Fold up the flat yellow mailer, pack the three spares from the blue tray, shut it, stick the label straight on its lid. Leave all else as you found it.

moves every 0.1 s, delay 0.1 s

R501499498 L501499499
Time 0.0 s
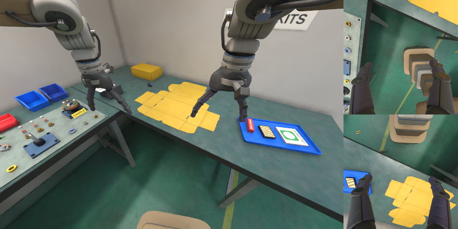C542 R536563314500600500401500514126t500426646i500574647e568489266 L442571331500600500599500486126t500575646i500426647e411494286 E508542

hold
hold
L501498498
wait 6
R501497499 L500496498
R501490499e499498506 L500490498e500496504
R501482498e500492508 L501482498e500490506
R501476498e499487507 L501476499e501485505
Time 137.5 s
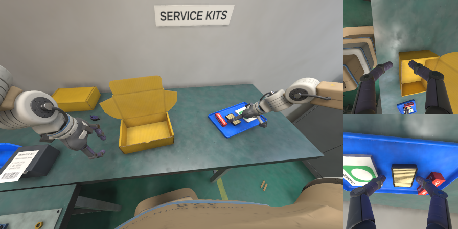C549 R592630353481591538410500456068t500457646i500542647e630541284 L437599297509598520475483595036t500526646i500474646e388507258 E486548

hold
hold
Rt500505500i500495500
hold
Rt500505500
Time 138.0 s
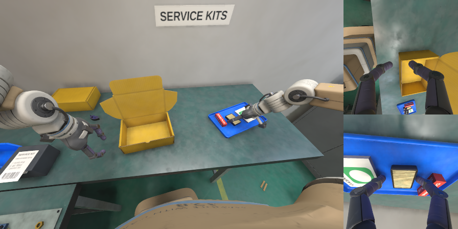C549 R592630354481590538410499456068t500458646i500542647e630541284 L437599297509598520475483595036t500526646i500474646e388507259 E486548

Rt500505500i500495500
Rt500505500i500495500
Rt500505500
Rt500505500i500500501
R500501498499500499500t500505500i500501500
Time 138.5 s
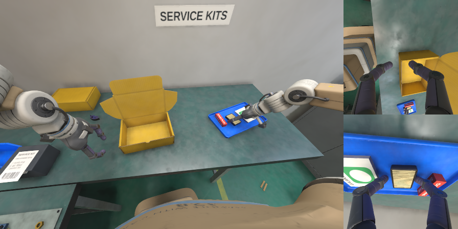C549 R592630354481590539410500456058t500464646i500539646e630541284 L437599297509598520475483595036t500526646i500474646e388507259 E486548

Rt500505500
Rt500505500
Rt500505500
Rt500505500
Rt500505500
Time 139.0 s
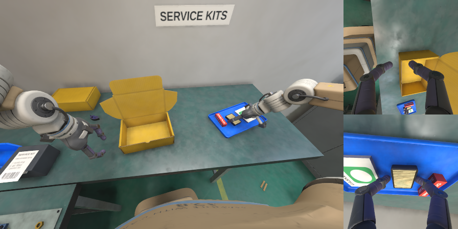C549 R592630354482591538410500456054t500469646i500540646e630541285 L437599297509598520475483595036t500526646i500474646e388507259 E486548

Rt500506500
hold
Rt500506500
Rt500506499
hold
Rt500502499i500498500
Rt500505499i500492500
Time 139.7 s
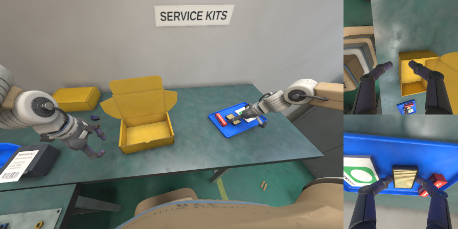C549 R592630354482591538410500456049t500475646i500540646e630541285 L437599297509598520475483595036t500526646i500474646e388507259 E486548

Rt500508498i500487499
Rt500510497i500485498
hold
hold
Rt500509498
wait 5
R500500498
R500495498
R500487498
R499472499
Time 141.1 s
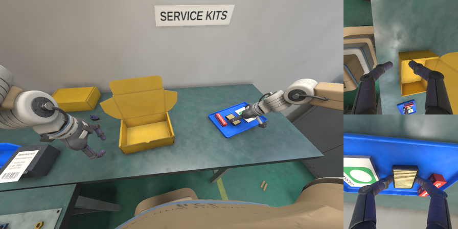C549 R592630353482591538410500456047t500476646i500539646e630541284 L437599297509598520475483595036t500526646i500474646e388507259 E486548

R499462499
R499471498e501491497
Re498495501
R499497500
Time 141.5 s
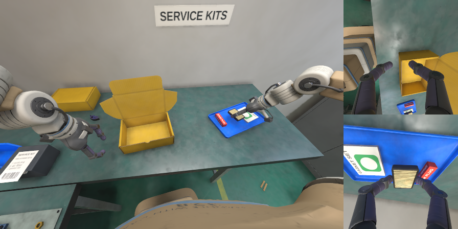C549 R592619353482591538410500456047t500476646i500539646e632539282 L437599297509598520475483595036t500526646i500474646e388507259 E486548

hold
R497495500
R487484506501495499500
R474472514501489497500
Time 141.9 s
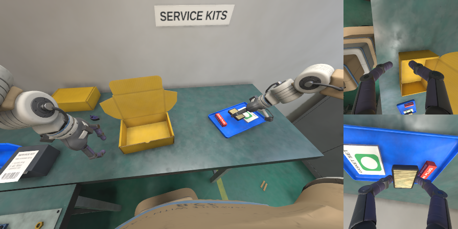C549 R591618354482591538410500456047t500476646i500539646e630537284 L437599297509598520475483595036t500526646i500474646e387507258 E486548

R461469520500484496500
R451472522500481496500e468478537
R442481521501480497500e460480539
R436490517501480497500
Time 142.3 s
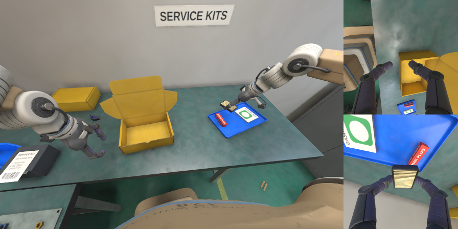C549 R574606362477592533424505435047t500476646i500539646e618529298 L437599297509598520475483595036t500526646i500474646e388507258 E486548

R436497506501481498500
R438498493501482498500
R447498473501484499500
R454498458501485500500e488495506
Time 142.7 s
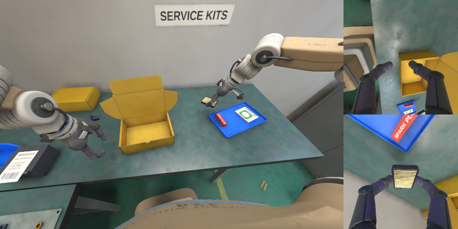C549 R547605363473592527445508417047t500476646i500539646e605526307 L437599297509598520475483595036t500526646i500474646e388507258 E486548

R456499451500486500500
R453499449499485500500
R449499453499485500500
R445499459499485501500
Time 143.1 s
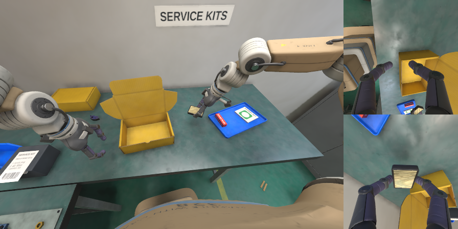C549 R528605343468592521463508407047t500476646i500539646e597525311 L437599297509598520475483595036t500526646i500474646e388507259 E486548

R441499466498484501500e455497515
R438498472498483501500e448497513
R435498477498483501500e444498510
R434499481498484502500e443502506
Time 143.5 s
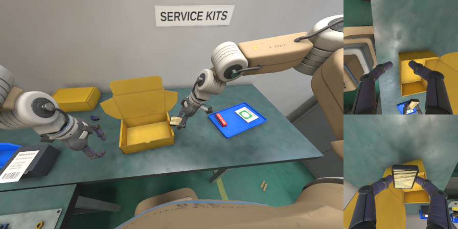C549 R506605331464592512483507402047t500476646i500539646e582523315 L437599297509598520475483595036t500526646i500474646e388507259 E486548

R435498486498484502500e441503501
R438498490497485502500
R442498493497486502500
R446500495498487503500
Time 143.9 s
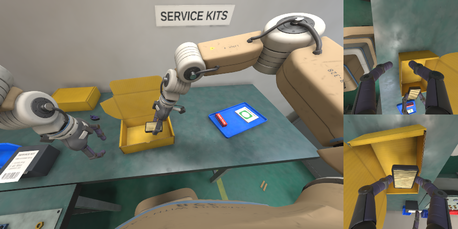C549 R479605324461592500506503400047t500476646i500539646e558524316 L437599297509598520475483595036t500526646i500474646e388507258 E486548

R458507498499490502500
R468516499499492502500
R481529499499495502500
R493540500
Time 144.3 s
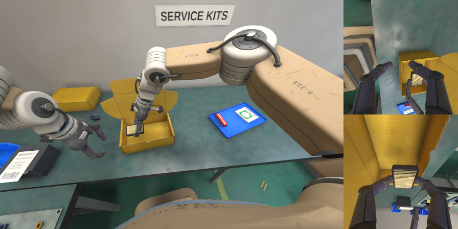C549 R458610323460591489524499403047t500476646i500539646e536532310 L437599297509598520475483595036t500526646i500474646e389507259 E486548

R500541500
R502536500
R502525499
R502516499501500500500
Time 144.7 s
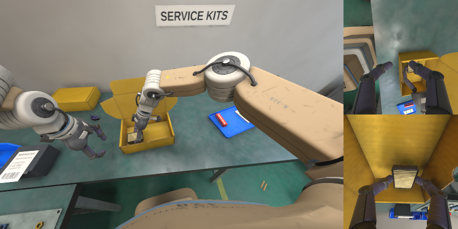C549 R456625323459591489524499403047t500476646i500539646e534541310 L437599297509598520475483595036t500526646i500474646e389507258 E486548

R502508499
R502505499
hold
R502501499
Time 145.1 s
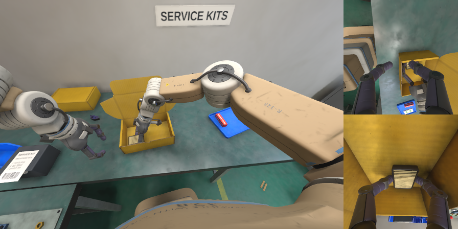C549 R456631323459591489525500403047t500476646i500539646e533544309 L437599297509598520475483595036t500526646i500474646e389507258 E486548

hold
hold
R501499499500500500500
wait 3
R501498499
hold
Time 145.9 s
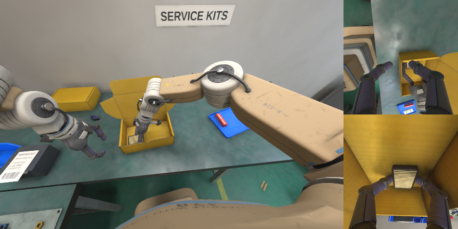C549 R456631323459591490525500403047t500476646i500539646e533544309 L437599297509598520475483595036t500526646i500474646e389507259 E486548

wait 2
Rt500508498
Rt500504499i500493499
R502499499t500499500i500501500
Rt500498500i500503500
Rt500496500i500504500
Rt500484500i500507500
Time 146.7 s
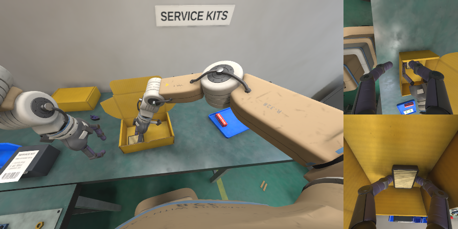C549 R456631323459591490525500403051t500474646i500541646e533544309 L437599297509598520475483595036t500526646i500474646e389507258 E486548

Rt500481499i500508500
Rt500482499i500508500
Rt500492499
R502495498t500501500
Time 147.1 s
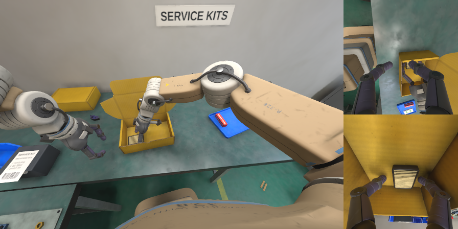C549 R456631323459591490524500403077t500455645i500549646e533544309 L437599297509598520475483595036t500526646i500474646e389507258 E486548

R503491498t500505501
R503479499i500500501
R502465499
R501456499i500497500
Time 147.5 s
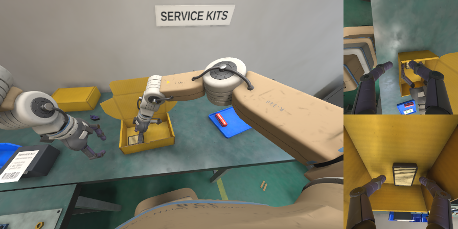C549 R457627323459591490524500403076t500458646i500551646e534541310 L437599297509598520475483595036t500526646i500474646e389507258 E486548

R501455499i500493500
R501466499i500491500
R502484499i500492500
hold
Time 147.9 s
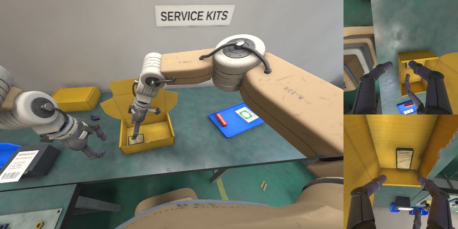C549 R457609323459591490524500403068t500459646i500544647e536530310 L437599297509598520475483595036t500526646i500474646e388507259 E486548

hold
R504498499500501500500t500498500i500501500
R521495501500506499500t500486500i500513500
R542491504501511499500t500479500i500521500
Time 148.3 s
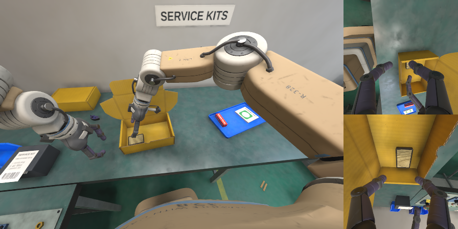C549 R457609323459591490524500403065t500459646i500541647e537530310 L437599297509598520475483595036t500526646i500474646e389507258 E486548

R559489507502515500500
R568491508502517499500e565490512
R573494509501518498500
R572497510500517498500
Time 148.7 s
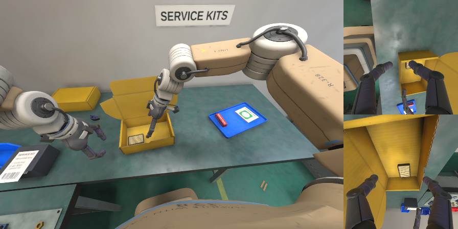C549 R479606326459591501504503400105t500439646i500560647e560527317 L437599297509598520475483595036t500526646i500474646e388507258 E486548

R569499515500516498500
R566499521500516498500
R557499533499515498500e539498490
R546500544499512498500
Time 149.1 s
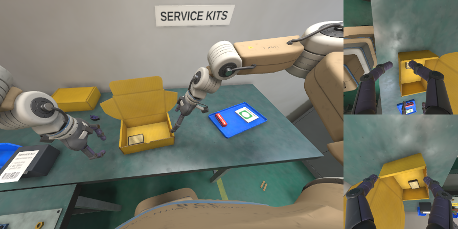C549 R508605333462592511479504402107t500438646i500561647e586526315 L437599297509598520475483595036t500526646i500474646e388507258 E486548

R536499556499511498500
R530499562500510498500
R532499561500510498500
R537499554500511498500
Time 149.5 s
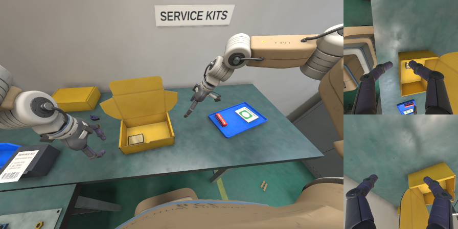C549 R525605356466593516463502407107t500438646i500561647e591526314 L437599297509598520475483595036t500526646i500474646e388507258 E486548

R549498542500513498500
R559498530500515498500
R565499517500516498500
R569499509499516498500
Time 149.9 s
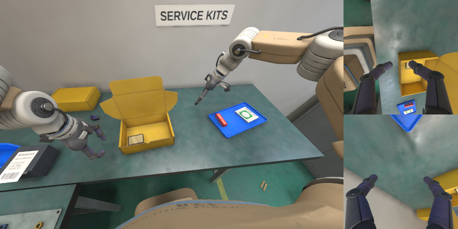C549 R548605376472594521445502417107t500438646i500561647e595528312 L437599297509598520475483595036t500526646i500474646e388507258 E486548

R571498501499516498500e528498487
R572498495498516498500
R569500488498516498500
R568503484497516498500
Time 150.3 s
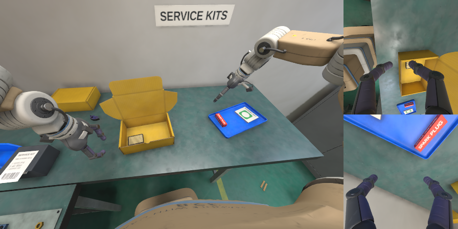C549 R574605377478595524429501430107t500438646i500561647e604527308 L437599297509598520475483595036t500526646i500474646e388507258 E486548

R565510480497516498500
R560517478497515499500
R553521478497513499500
R542519481498510499500
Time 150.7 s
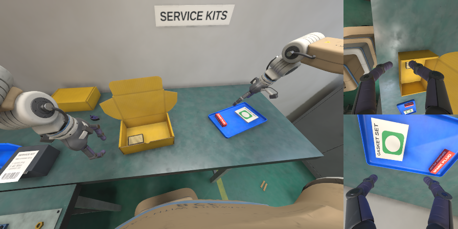C549 R603610369485596524415500448107t500438646i500561647e617531299 L437599297509598520475483595036t500526646i500474646e388507258 E486548

R524511488499506499500
hold
hold
hold
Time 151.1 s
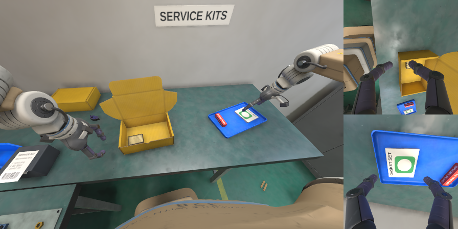C549 R615616365488597523410499456107t500438646i500561647e621534295 L436599297509598520475483595036t500526646i500474646e387507258 E486548

hold
hold
R498498498
R497498498
hold
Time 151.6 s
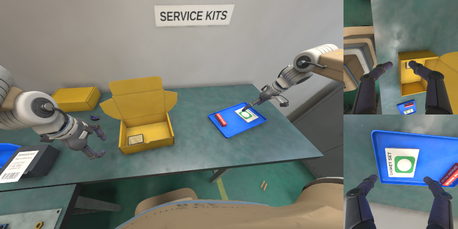C549 R614616365488597523410500456107t500438646i500561647e621534295 L437599297509598520475483595036t500526646i500474646e387507258 E486548

hold
hold
R498511498t500504500i500498500
R497523497500499500500t500508500i500493501
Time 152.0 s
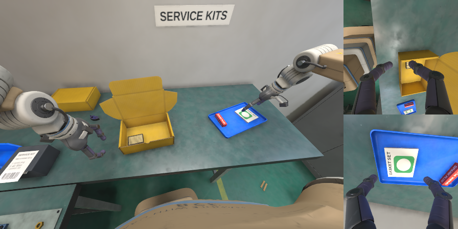C549 R614618364489597523410500456106t500439646i500561647e621535296 L437599297509598520475483595036t500526646i500474646e388507258 E486548

R498527497t500504500i500498500
R498524497t500505500i500494501
R499518497t500497500i500502499
R499510498
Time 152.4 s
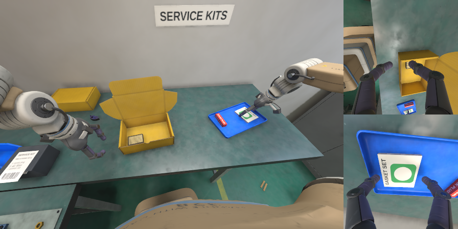C549 R613629364488597522410499456095t500444646i500556647e620539296 L437599297509598520475483595036t500526646i500474646e387507258 E486548

R499506498t500496500
R499503499
R499501499
hold
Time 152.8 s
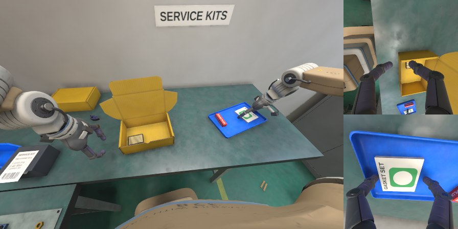C549 R613631364488597523410500456102t500441646i500559646e620541297 L437599297509598520475483595036t500526646i500474646e388507259 E486548

hold
Rt500506500i500494501
hold
Ri500494500
Ri500494500
Ri500494500
Rt500498500i500494500
Ri500493500
Ri500493501
R500500498i500493501
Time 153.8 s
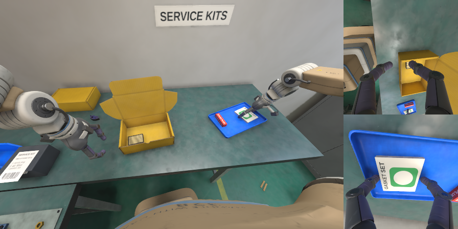C549 R613631364488597523410500456093t500443646i500552646e620541297 L437599297509598520475483595036t500526646i500474646e388507259 E486548

Ri500493501
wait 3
Ri500494500
hold
Rt500506500
Rt500511500i500489500
Rt500514501i500484500
hold
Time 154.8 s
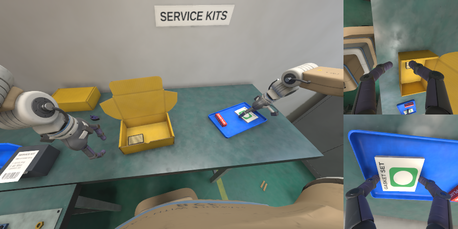C549 R613631364488597523410499455085t500446646i500548646e620541297 L437599297509598520475483595036t500526646i500474646e388507259 E486548

Ri500483500
Rt500511500
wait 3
R500497498500500499500
R500492498
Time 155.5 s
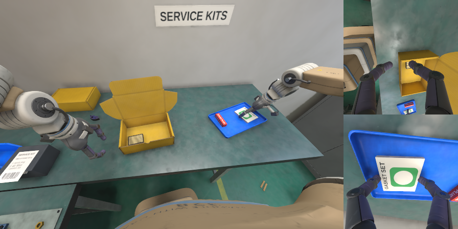C549 R613630364488597523410499455084t500447646i500547646e620540297 L437599297509598520475483595036t500526646i500474646e388507259 E486548

R500479499e500487500
R499464499
R499464498
R499481498
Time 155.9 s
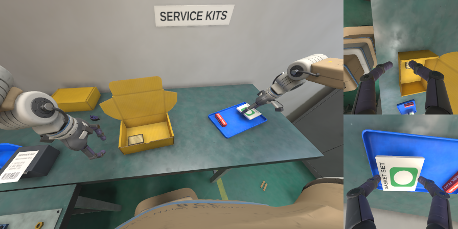C549 R613621364488597523410500455084t500447646i500547647e621536296 L436599297509598520475483595036t500526646i500474646e387507258 E486548

hold
hold
hold
R484485503501496500500
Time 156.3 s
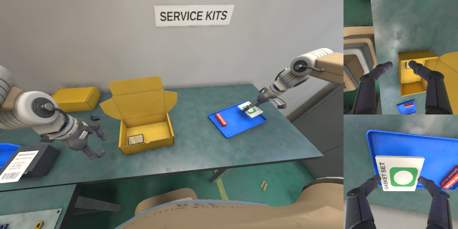C549 R613619364488597523410500455084t500447646i500547647e621534295 L437599297509598520475483595036t500526646i500474646e388507258 E486548

R468473508501491500500
R454468513501487499500
R445471514501485499500
R440479512501484499500
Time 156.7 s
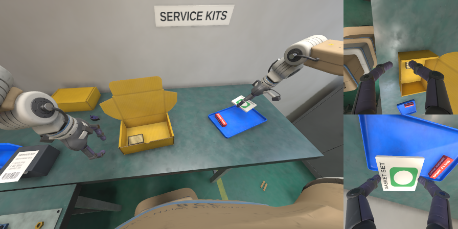C549 R599609368486596522417501444084t500447646i500547647e617530299 L436599297509598520475483595036t500526646i500474646e387507258 E486548

R435488510501483500500
R433495506501482500500
R433498500501482500500
R438498487501483500500e478496511
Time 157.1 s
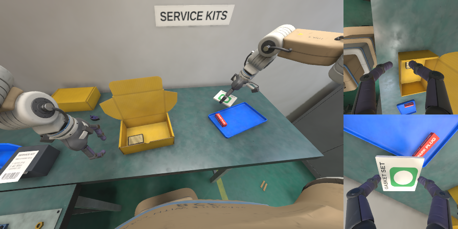C549 R572605372482596519434503425084t500447646i500547647e605527307 L437599297509598520475483595036t500526646i500474646e388507258 E486548

R442498474501483500500e486496506
R448498462501484500500e494496502
R453498452500485501500e498497500
R457498446500486501500e498497500
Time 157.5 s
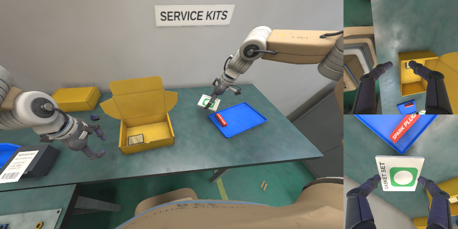C549 R548605360478596516454504411084t500447646i500547647e599525310 L437599297509598520475483595036t500526646i500474646e388507258 E486548

R461499445499487500500e494497502
R458498450499486500500
R452498457499485500500
R445499468498484500500
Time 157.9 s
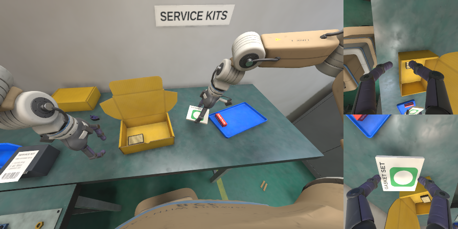C549 R530605339476596511473504404084t500447646i500547647e596523311 L437599297509598520475483595036t500526646i500474646e388507259 E486548

R438499477498483500500
R436499484498482500500e442497510
R437498488498482501500e440498505
R441498493499483501500e441500500
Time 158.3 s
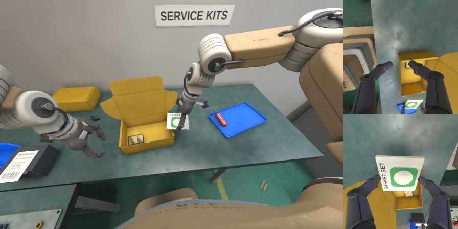C549 R504605330475597502499502400084t500447646i500547647e576522316 L437599297509598520475483595036t500526646i500474646e388507258 E486548

R446500498499484501500
R458507502499487500500
R468516504500491500500
R483529503500495501500
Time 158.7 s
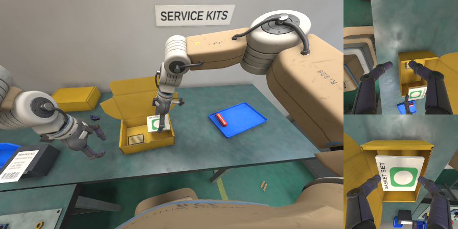C549 R482609329476597494521499402084t500447646i500547647e549524314 L437599297509598520475483595036t500526646i500474646e389507258 E486548

R494540501
R500541500
R502534500501500500500
R502525499
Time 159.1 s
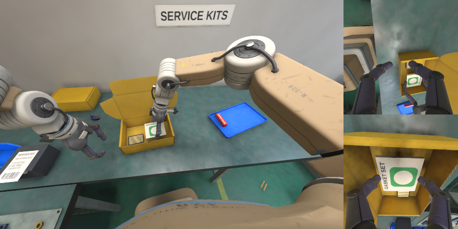C549 R480623330475597493523499403084t500447646i500547647e545533314 L437599297509598520475483595036t500526646i500474646e388507258 E486548

R501516499
R502509499
R502504499
hold
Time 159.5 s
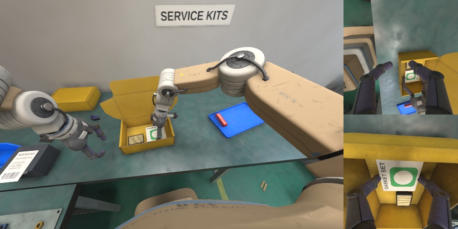C549 R480630330475597493524499403084t500447646i500547647e543538314 L437599297509598520475483595036t500526646i500474646e388507258 E486548

R501500499
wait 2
Rt500508500i500488499
Rt500503500i500496500
Rt500499500i500501500
Rt500497500i500503500
Rt500495500i500505500
Rt500492500i500512500
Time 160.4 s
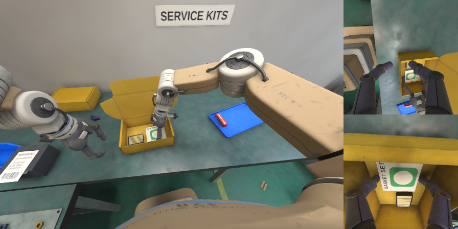C549 R480631330475597493523499403090t500443646i500549646e543539314 L437599297509598520475483595036t500526646i500474646e388507258 E486548

Rt500495500i500514500
Rt500499500i500513500
Rt500502500i500508499
Ri500502499
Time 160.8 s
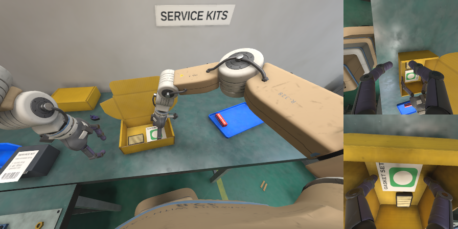C549 R480631330475597493523499403107t500439646i500563647e543539314 L437599297509598520475483595036t500526646i500474646e388507258 E486548

R501497499t500501500i500498500
R501493499t500502501
R502485499t500506501i500493502
R502472499t500509501i500488502
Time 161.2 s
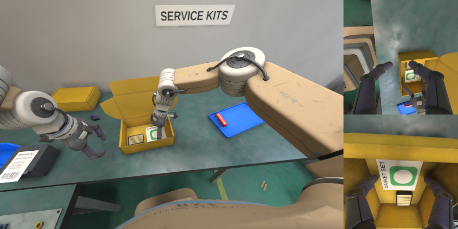C549 R480629330475597493523499403105t500441646i500562646e543538314 L437599297509598520475483595036t500526646i500474646e388507258 E486548

R501460499t500498500i500499500
R501456499t500499500i500497500
R501457499t500494499i500505499
R501472499i500503499
